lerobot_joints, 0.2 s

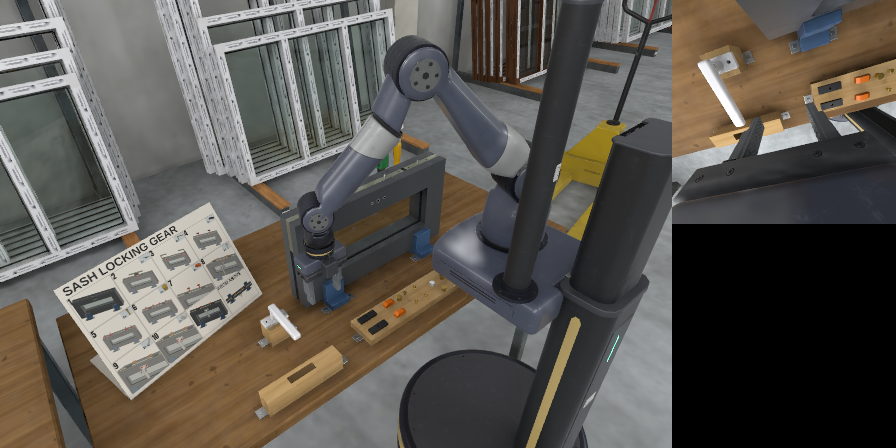R joints -66 51 87 0 43 66, 248 430 904, 0 -1 -100, 1 -100 1, 63. Torso joints 588. Base. Camera -409 826 1629, 68 -46 -57, -59 -80 -6
{"j1.pos": -66.3, "j2.pos": 50.9, "j3.pos": 86.5, "j4.pos": 0.1, "j5.pos": 43.0, "j6.pos": 65.7, "grip.pos": 58, "t1.pos": 588.0, "forward.pos": 0.0, "left.pos": 0.0, "turn_left.pos": 0.0}

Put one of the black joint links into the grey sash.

{"j1.pos": -66.3, "j2.pos": 51.0, "j3.pos": 86.4, "j4.pos": 0.1, "j5.pos": 43.0, "j6.pos": 65.8, "grip.pos": 58, "t1.pos": 587.9, "forward.pos": -24.9, "left.pos": -48.2, "turn_left.pos": 0.3}
